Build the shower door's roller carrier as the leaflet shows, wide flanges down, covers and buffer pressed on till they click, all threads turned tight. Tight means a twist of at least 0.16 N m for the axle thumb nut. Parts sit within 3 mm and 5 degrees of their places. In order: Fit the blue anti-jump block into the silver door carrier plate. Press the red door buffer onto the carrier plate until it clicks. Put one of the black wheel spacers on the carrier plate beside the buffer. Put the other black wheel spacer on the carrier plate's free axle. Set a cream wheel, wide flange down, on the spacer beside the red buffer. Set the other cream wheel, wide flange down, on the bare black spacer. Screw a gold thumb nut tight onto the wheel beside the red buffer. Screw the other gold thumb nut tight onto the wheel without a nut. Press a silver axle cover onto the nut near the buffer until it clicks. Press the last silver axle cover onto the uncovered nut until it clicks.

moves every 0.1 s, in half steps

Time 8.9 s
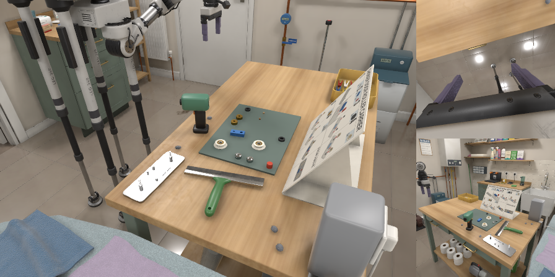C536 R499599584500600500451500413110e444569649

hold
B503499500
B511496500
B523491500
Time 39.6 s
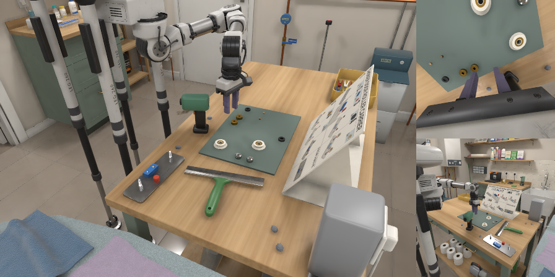C536 R514636484500600500434500425036e518576574

R538522597500476500500
R544532592501474498500
R552540585501474498500
R558546578502476501500
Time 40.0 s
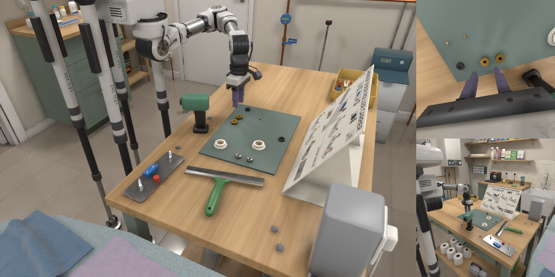C536 R523642504500600500449500414036e504580592

R556544571500480500500
R546536558501482498500
R530524539501488498500
R518514522500494500500
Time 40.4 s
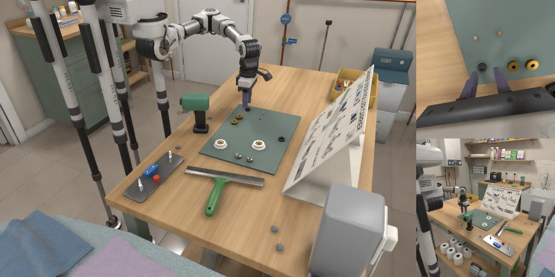C536 R533650516500600500460500408036e497584598

hold
R503500503501498498500
hold
hold
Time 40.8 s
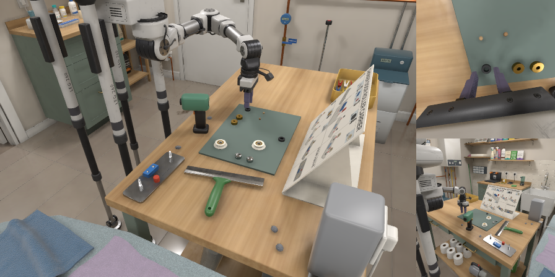C536 R534650517500600500461500408036e497584598

R498506499
R498512499
R498520499
R501524498
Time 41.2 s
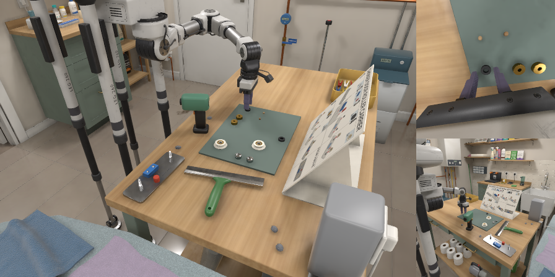C536 R534653517500600500461500408036e497585598

R501522498
R500516500
R500508500
hold
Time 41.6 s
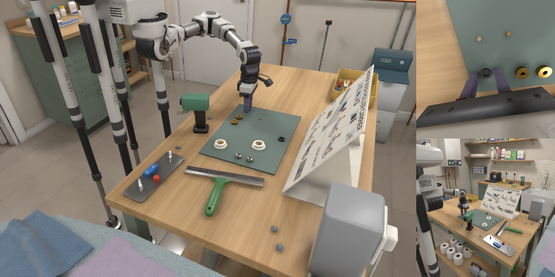C536 R534656517500600500461500408036e497586598

hold
R500500500500500500464
hold
hold
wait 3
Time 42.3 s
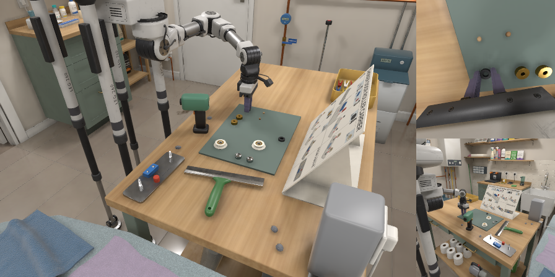C536 R534656517500600500461500408023e497587598

hold
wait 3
R500492500
R498480499
R498460499
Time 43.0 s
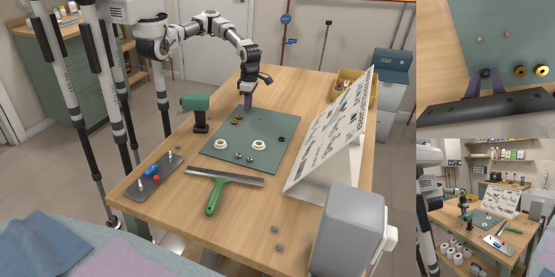C536 R534653516500600500461500408023e497585598

R498446496e499482502
R493444484e507482495
R483452463499502502500e522476479
R470468438499504502500e540480463
